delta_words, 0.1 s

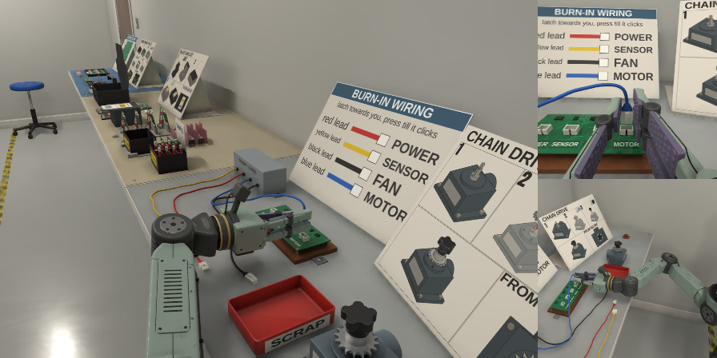R 58 370 679, 88 8 46, 46 -1 -89, 16. Camera 1296, 0 39 92, 100 0 0

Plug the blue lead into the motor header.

R down 4 close 15
